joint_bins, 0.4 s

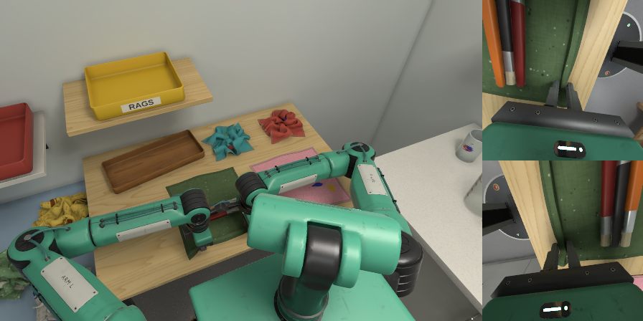R joints 72 32 -82 127 77 -98 4, 405 -77 13, 0 0 -100, 100 -1 0, 17. L joints 82 33 -92 127 81 -89 4, 407 82 13, -1 0 -100, -100 0 1, 16. Torso joints 620. Base. Camera -68 157 921, 61 -27 -74, -39 -92 1

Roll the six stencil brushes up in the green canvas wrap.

128 127 127 128 127 127 129 28 128 129 128 129 127 128 128 23 128 128 128 128
